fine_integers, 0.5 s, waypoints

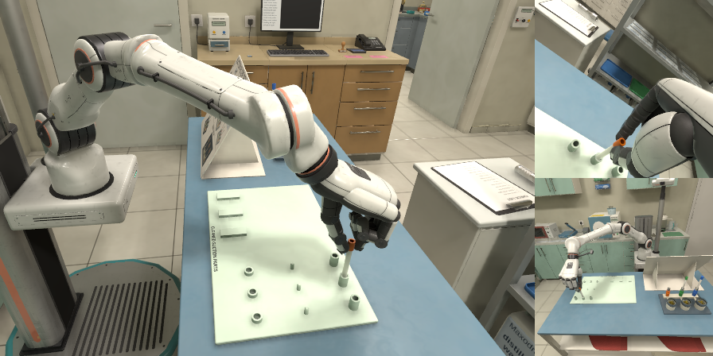R 682 -491 117, 7 0 -100, 100 0 7, 0, tips 21 52 176, 23 81 178, 9 62 98, -14 57 87, -30 56 78. Base. Camera 440 -939 541, 15 84 -52, 99 -16 4
68230,-49113,11682,21807,21877,693,0,2143,5152,17624,2304,8081,17817,917,6240,9759,-1370,5675,8684,-2961,5645,7802,0,0,0

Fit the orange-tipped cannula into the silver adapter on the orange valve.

68246,-49122,15015,21815,21885,686,0,2241,6387,17237,2494,6823,17417,923,6255,9116,-1457,5854,8080,-3023,5837,7308,1,-6,-2
